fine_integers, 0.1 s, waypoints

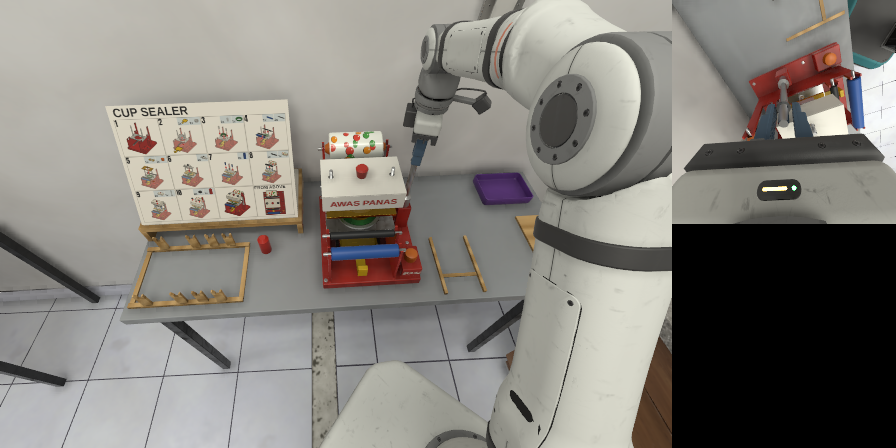R 517 362 277, -1 0 -100, -92 -38 0, 22. Base. Head 36 53. Camera -17 194 736, 48 35 -80, 59 -81 0
51712,36200,27674,-26117,17451,120,2238,0,0,0,6333,9327

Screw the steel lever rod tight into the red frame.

51719,36194,27766,-30347,8152,82,2238,-36,5,12,6256,9319
